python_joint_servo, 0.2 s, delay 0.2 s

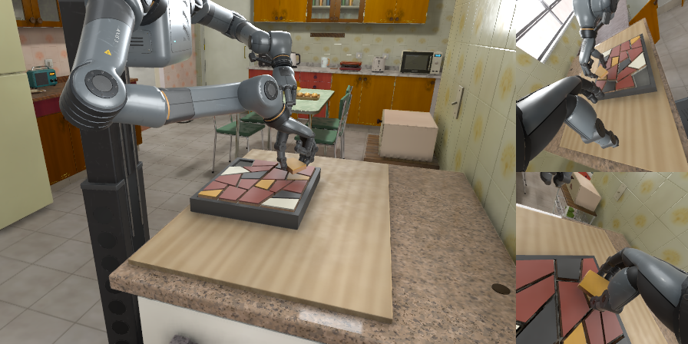R joints -1 53 -38 128 21 -51 28, 449 -151 94, 4 5 -100, 87 50 6, 42, tips 17 16 124, 26 74 125, 6 76 125, -13 42 56. L joints 38 73 -60 138 68 -47 -4, 407 84 176, -1 3 -100, -26 96 3, 80, tips 17 2 124, 28 -95 125, 6 -95 125, -13 -40 66. Torso joints 922. Base. Camera 406 -1057 414, -5 93 -36, 100 6 2
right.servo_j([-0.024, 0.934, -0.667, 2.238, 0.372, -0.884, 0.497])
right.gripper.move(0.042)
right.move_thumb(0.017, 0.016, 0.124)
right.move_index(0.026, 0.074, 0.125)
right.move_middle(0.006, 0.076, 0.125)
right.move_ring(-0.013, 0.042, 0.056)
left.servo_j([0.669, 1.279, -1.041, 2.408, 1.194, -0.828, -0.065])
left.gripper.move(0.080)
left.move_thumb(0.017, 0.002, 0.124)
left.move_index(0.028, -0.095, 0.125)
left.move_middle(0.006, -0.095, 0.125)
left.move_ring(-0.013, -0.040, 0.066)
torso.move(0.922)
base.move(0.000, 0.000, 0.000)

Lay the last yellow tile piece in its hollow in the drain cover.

right.servo_j([-0.323, 0.537, -0.892, 2.301, -0.486, -1.201, 0.953])
right.gripper.move(0.027)
right.move_thumb(0.018, 0.030, 0.122)
right.move_index(0.025, 0.067, 0.124)
right.move_middle(0.006, 0.068, 0.123)
left.servo_j([0.604, 1.499, -0.952, 2.357, 1.496, -0.701, -0.340])
left.move_index(0.028, -0.094, 0.124)
left.move_ring(-0.013, -0.040, 0.067)
